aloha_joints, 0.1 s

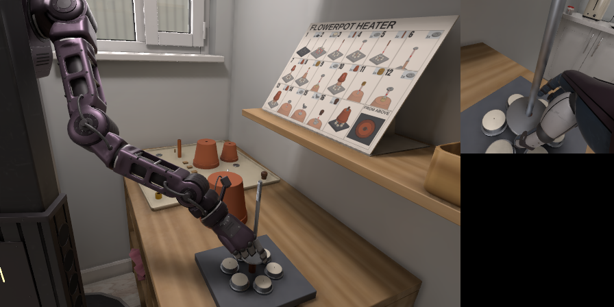R joints -37 9 95 55 29 -25 52, -240 -600 868, 24 -41 -88, -82 -56 3, 46, tips 12 -1 105, 12 79 106, 5 38 53, -9 36 47, -18 35 42. Torso joints 848. Base. Camera -762 -467 1319, 92 -13 -37, -12 -99 5
[-0.641, 0.165, 1.652, 0.954, 0.511, -0.437, 0.905, 0.58, 0.012, -0.001, 0.105, 0.012, 0.079, 0.106, 0.005, 0.038, 0.053, -0.009, 0.036, 0.047, -0.018, 0.035, 0.042, 0.848, 0.000, 0.000, 0.000]

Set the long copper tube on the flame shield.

[-0.670, 0.085, 1.660, 1.078, 0.534, -0.488, 0.911, 0.61, 0.013, -0.002, 0.105, 0.012, 0.081, 0.106, 0.005, 0.037, 0.058, -0.009, 0.035, 0.050, -0.018, 0.034, 0.045, 0.847, 0.000, 0.000, 0.000]
